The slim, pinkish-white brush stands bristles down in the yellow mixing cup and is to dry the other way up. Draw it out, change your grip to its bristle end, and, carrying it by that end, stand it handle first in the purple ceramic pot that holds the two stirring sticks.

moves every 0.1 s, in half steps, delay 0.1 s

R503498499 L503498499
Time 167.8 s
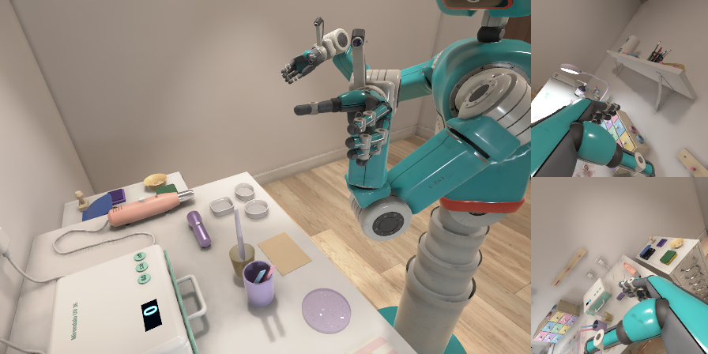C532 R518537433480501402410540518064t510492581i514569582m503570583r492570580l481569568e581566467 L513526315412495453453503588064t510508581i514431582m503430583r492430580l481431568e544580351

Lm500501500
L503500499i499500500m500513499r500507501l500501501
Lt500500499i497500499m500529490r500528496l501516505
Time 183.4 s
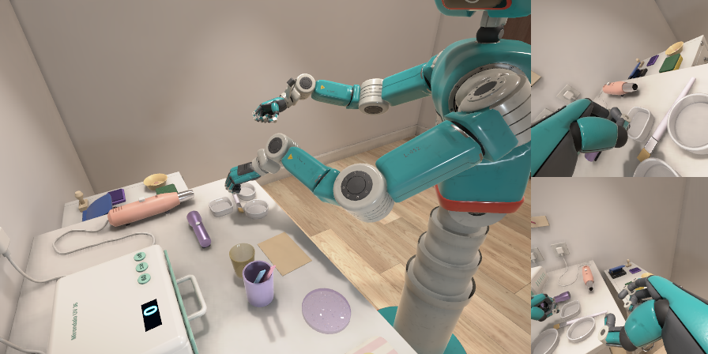C532 R494575444470550419406500535013t511515572i511547573m504529550r493526544l486526539e575568461 L477600401474595516597526503000t518467556i511467582m504471553r493473550l484474545e538573352

Lt497502499i500501500r500500496
L501506498497498494500t498501499
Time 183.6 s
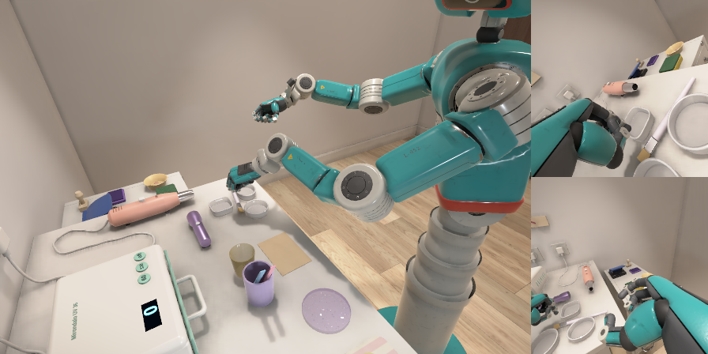C532 R494575444470550419406500535013t511515572i511547573m504529550r493526544l486526539e575568461 L477600401474595516597526503000t515469554i511467582m504471551r493473547l485475541e538573352

L500516500493496484500t499501499l500500499
L500528500491494479500r500500499
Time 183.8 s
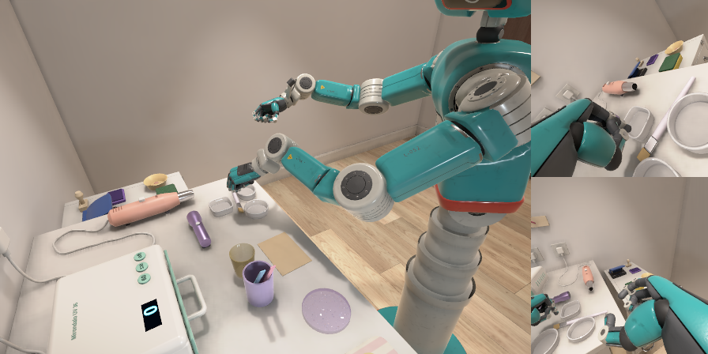C532 R494575444470550419406500535013t511515572i511547573m504529550r493526544l486526539e575568461 L477601400477596515597522504000t514470554i511468582m504471550r493473544l485474540e537572355

L500540500491492476500
L503536499494494483500
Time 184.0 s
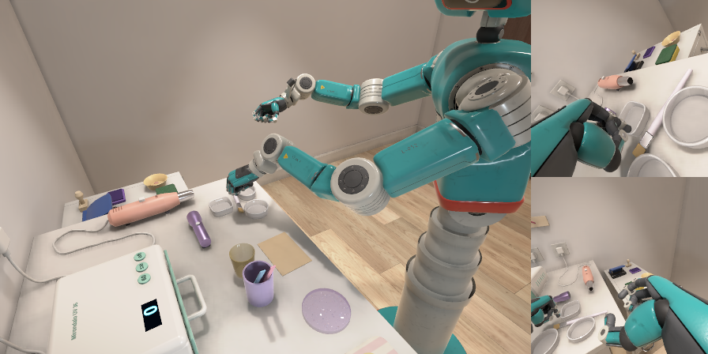C532 R494575444470550419406500535013t511515572i511547573m504529550r493526544l486526539e575568461 L477605401485598511599514506000t514471553i511468582m504471550r493473544l485475539e537571359

L504526498497498494500
L504516498
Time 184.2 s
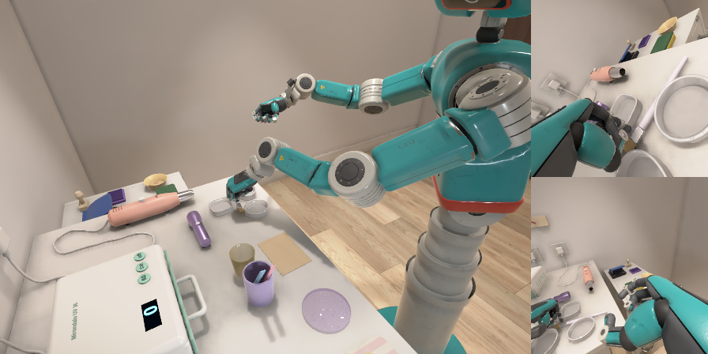C532 R494575444470550419406500535013t511515572i511547573m504529550r493526544l486526539e575568461 L477608401490599509599509507000t514471553i511468582m504471550r493473544l485475539e537571360

L504510498
L504506498
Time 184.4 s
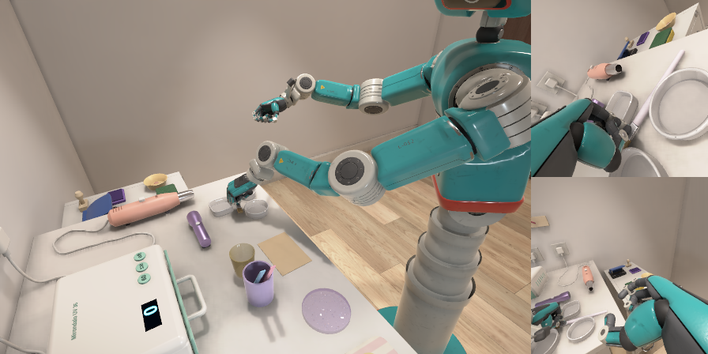C532 R494575444470550419406500535013t511515572i511547573m504529550r493526544l486526539e575568461 L477611401490599508599509507000t514471553i512468582m504471550r493473544l485475539e538571361

hold
L505504491
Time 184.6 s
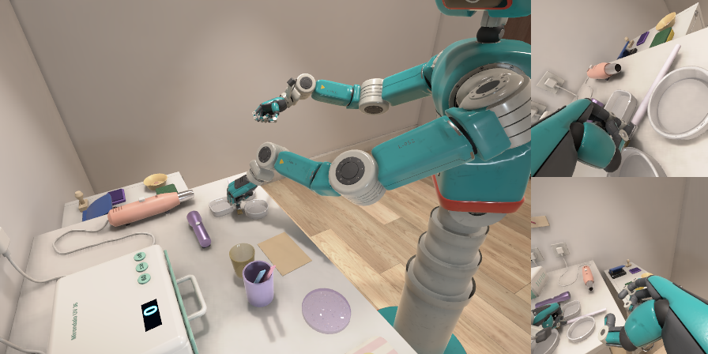C532 R494575444470550419406500535013t511515572i511547573m504529550r493526544l486526539e575568461 L477611401490599508599509507000t514471553i512469582m504471550r493473544l485475539e538571362

L506504482
L510504467
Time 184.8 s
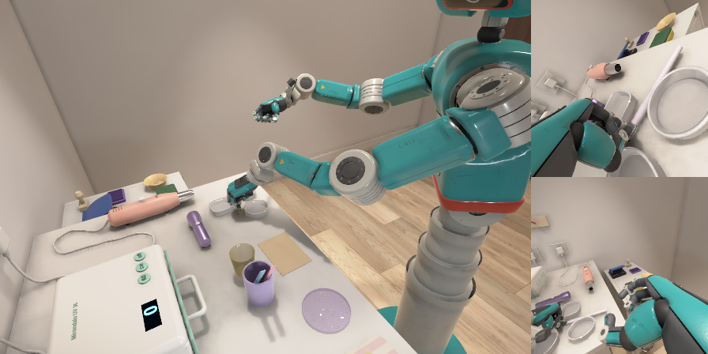C532 R494575444470550419406500535013t511515572i511547573m504529550r493526544l486526539e575568461 L477611400490599508599509507000t514471553i512470582m504471550r493473544l485475539e538572360

L514504452i499497501
L517502443i499496501
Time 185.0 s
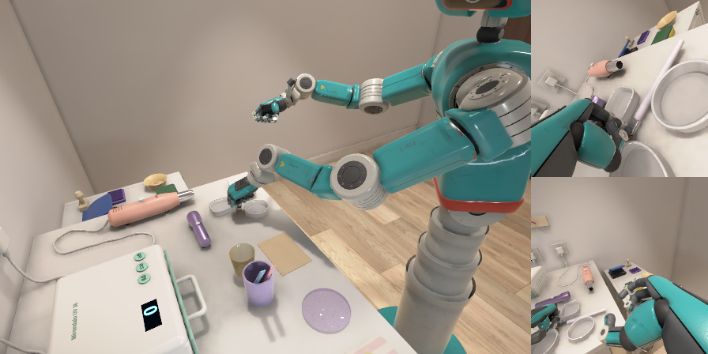C532 R494575444470550419406500535013t511515572i511547573m504529550r493526544l486526539e575568461 L478611397490599508599509507000t514471553i512470582m504471550r493473544l485475539e538574355

L521500440
L522498441i500498501
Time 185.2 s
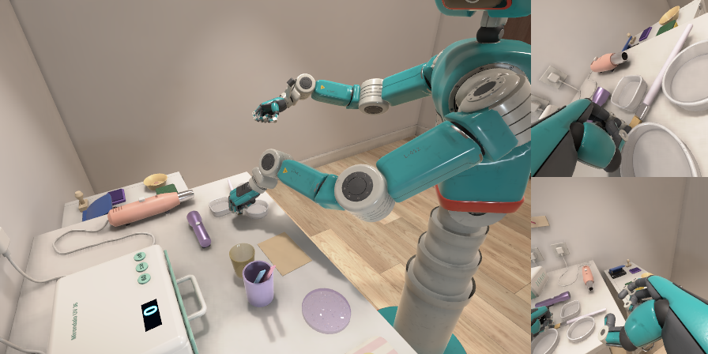C532 R494575444470550419406500535013t511515572i511547573m504529550r493526544l486526539e575568461 L479612391490599508599509507000t514471553i511468582m504471550r493473544l485475539e540575348

L520498445i500501500e509498445
L516498456
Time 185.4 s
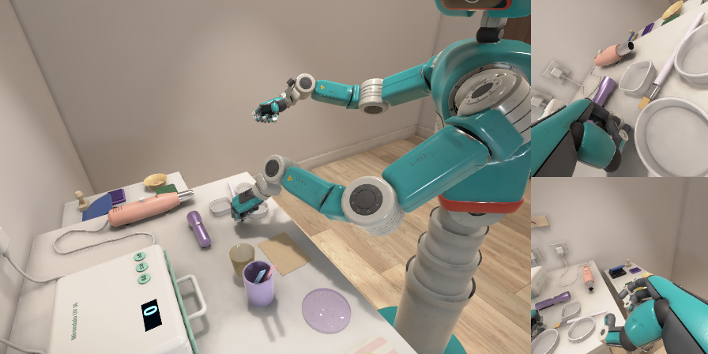C532 R494575444470550419406500535013t511515572i511547573m504529550r493526544l486526539e575568461 L481612386490599508599509507000t514471553i511467582m504471550r493473544l485475539e541576345

L511498469
L507488483499498497500
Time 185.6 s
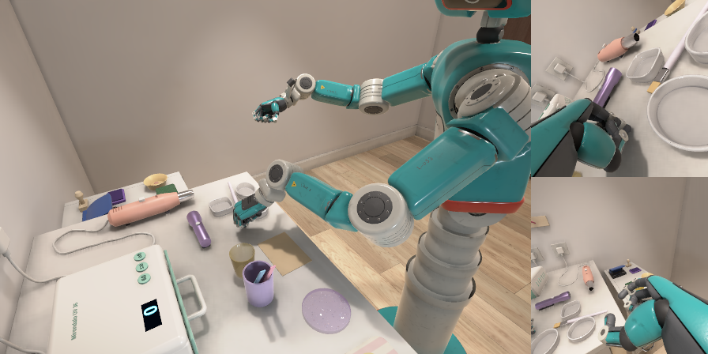C532 R494575444470550419406500535013t511515572i511547573m504529550r493526544l486526539e575568461 L483612380490599508599509507000t514471553i511468582m504471550r493473544l485475539e542575338

L505474496499494497500
L502464501499484495500
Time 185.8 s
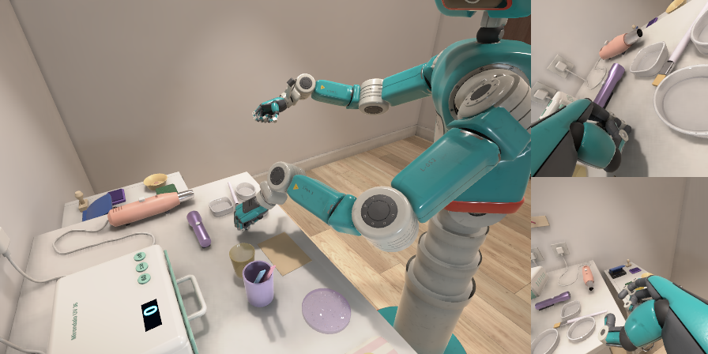C532 R494575444470550419406500535013t511515572i511547573m504529550r493526544l486526539e575568461 L483611379491599508599508508000t514471553i511468582m504471550r493473544l485475539e542575338

L499462502499474490500
L499470502499472490500
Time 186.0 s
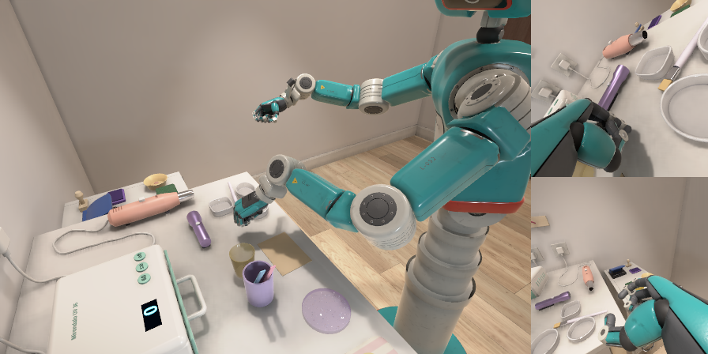C532 R494575444470550419406500535013t511515572i511547573m504529550r493526544l486526539e575568461 L483607379492599507599507513000t514471553i511469582m504471550r493473544l485475539e541574338

L500482500498476492500
L502492501499484495500
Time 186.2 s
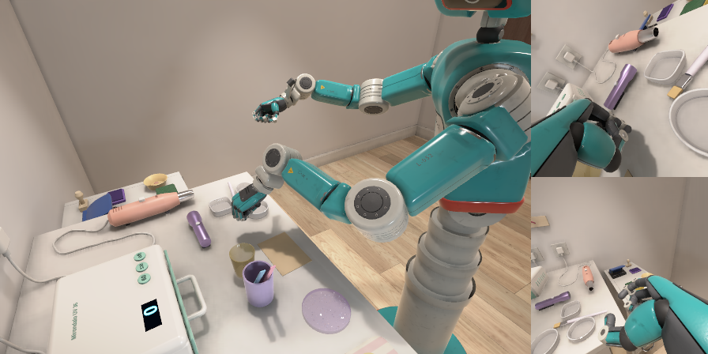C532 R494575444470550419406500535013t511515572i511547573m504529550r493526544l486526539e575568461 L483604379496600506597503524000t514471553i511469582m504471550r493473544l485475539e539573341

hold
hold
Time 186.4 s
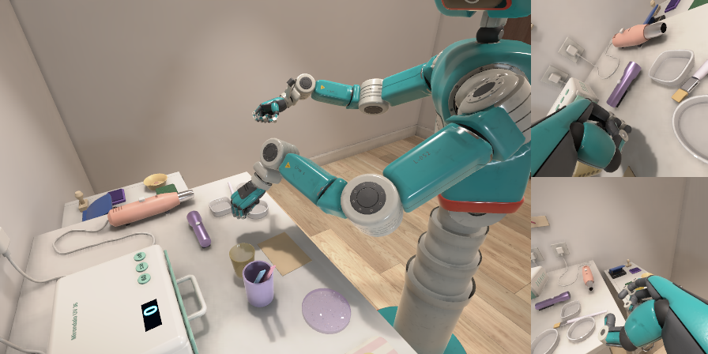C532 R494575444470550419406500535013t511515572i511547573m504529550r493526544l486526539e575568461 L483603379498600505595500530000t514471553i511469582m504471550r493473544l485475539e538572343

hold
Lt500500503i500497501
Lt499502514i500487503m500499510
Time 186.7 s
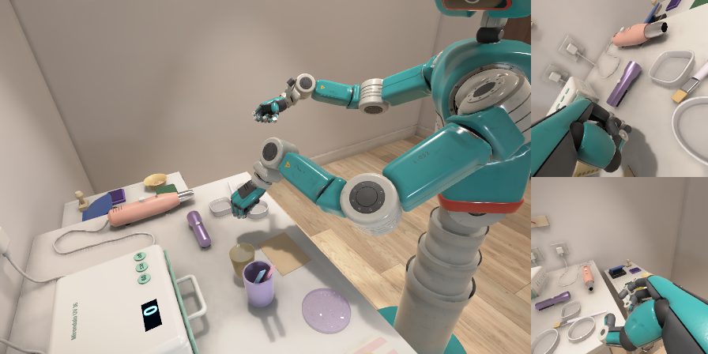C532 R494575444470550419406500535013t511515572i511547573m504529550r493526544l486526539e575568461 L483603379498600505595501530000t514471553i511468582m504471550r493473544l485475539e538572343

Lt498514526i500474502m500491523
Lt497530526i502471500m500470531l501500500
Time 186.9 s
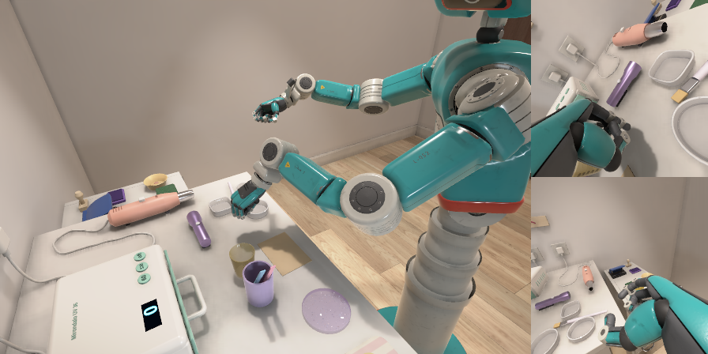C532 R494575444470550419406500535013t511515572i511547573m504529550r493526544l486526539e575568461 L483603379498600505595501530000t514471561i511461584m504472555r493473544l485475539e538572343

Lt497533516i503475498m501461523
Lt498525504i502484497m501467510
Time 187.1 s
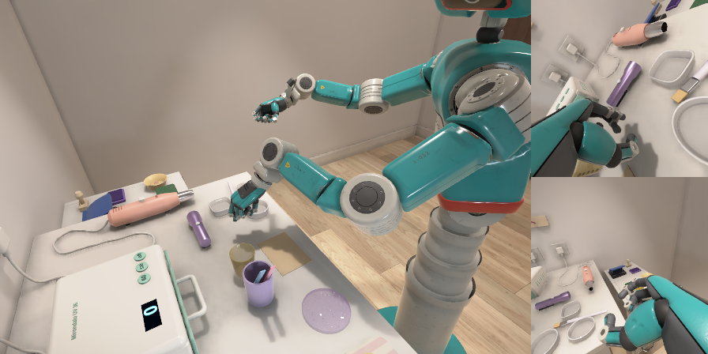C532 R494575444470550419406500535013t511515572i511547573m504529550r493526544l486526539e575568461 L483603379498600505595501530029t511489582i512444585m503455578r493473544l485475539e538572343

Li503490498
Lt500505498
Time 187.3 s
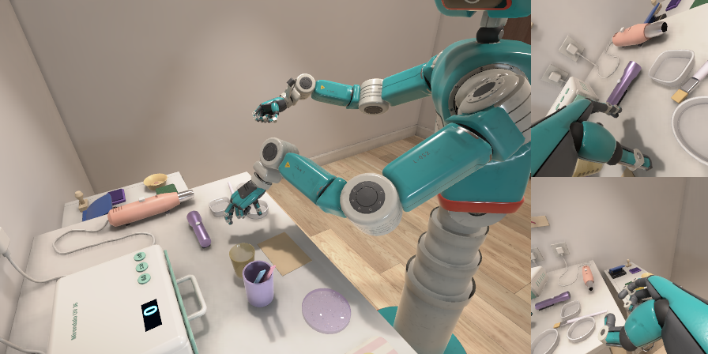C532 R494575444470550419406500535013t511515572i511547573m504529550r493526544l486526539e575568461 L483603379498600505595501530063t510505582i514434583m504432583r493473544l486475539e538572343

Lt500499500i502499500m500502500
L502498501t500487500i501512500m500512500
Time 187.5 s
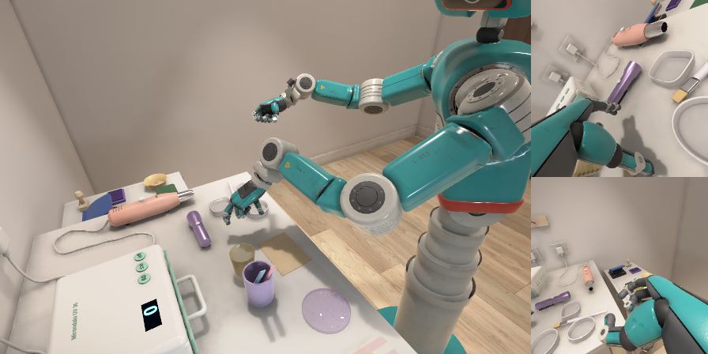C532 R494575444470550419406500535013t511515572i511547573m504529550r493526544l486526539e575568461 L483603379498600505595501530064t510506581i516431582m504431583r493473544l486475539e538572343

L501498505t500486501
L499498513t500488500i500510500m500511500
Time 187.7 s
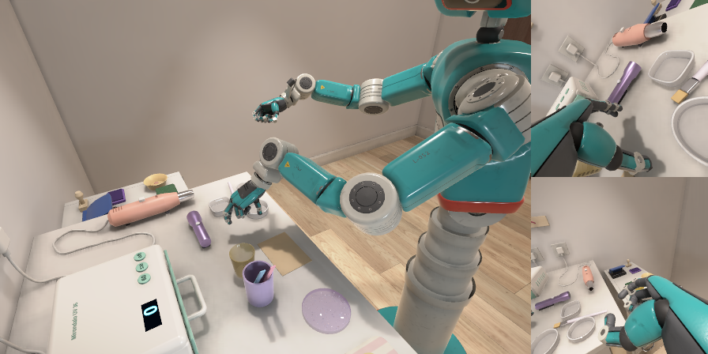C532 R494575444470550419406500535013t511515572i511547573m504529550r493526544l486526539e575568461 L483603380498600505595501530052t510500582i516439584m504438583r493473544l486475539e538572343

L498498524499500502500t500489500i500510500m500512500
L495500532500500504500i500511500m500512500
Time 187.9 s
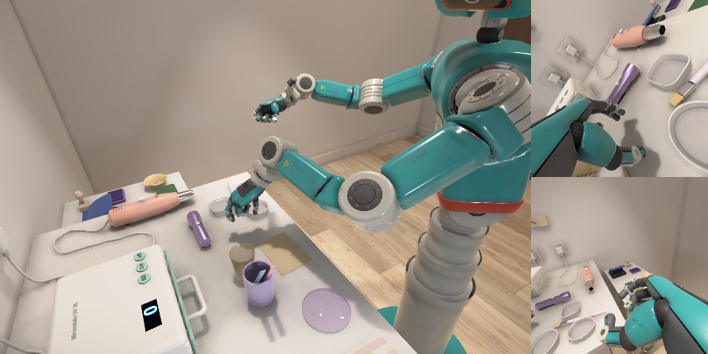C532 R494575444470550419406500535013t511515572i511547573m504529550r493526544l486526539e575568461 L482603382498600505595501530039t510493582i516444583m504444583r493473544l486475539e538572345

L494502538501502505500i500507500m500505500
L494500543501502505500t500495500i500505500m500504500
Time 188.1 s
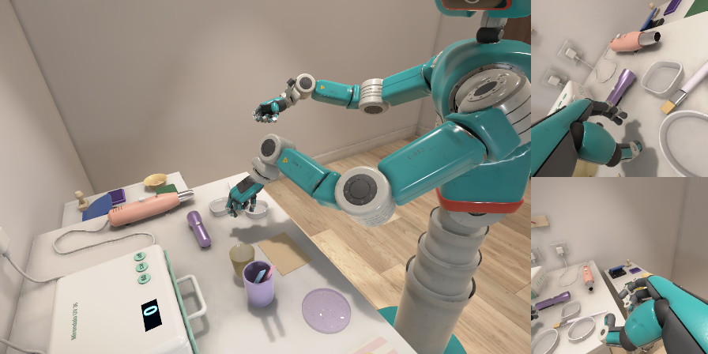C532 R494575444470550419406500535013t511515572i511547573m504529550r493526544l486526539e575568461 L481604385496600505595502530026t510487582i516452583m504452583r493473544l486475539e537572348

L493500544500500504500t500494499i499504499m500503499r500500499
L493502544500500504500t500499500i500502500m500502500
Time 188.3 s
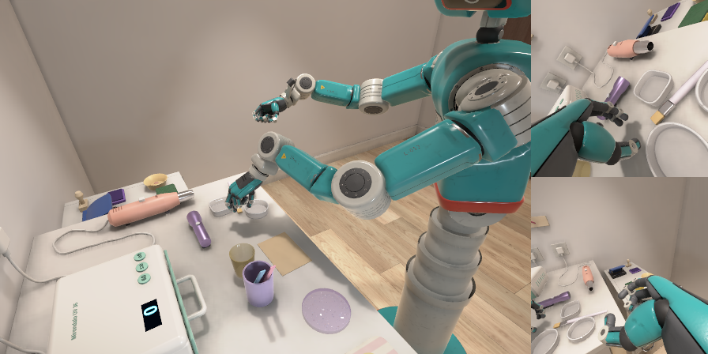C532 R494575444470550419406500535013t511515572i511547573m504529550r493526544l486526539e575568461 L480604392494600505595504530020t510484582i516454583m504453583r493473544l486475539e537571355

L494500543501502505500t499500500m500501500r501500500
L495500536501502505500t500501500i500499500r500500501
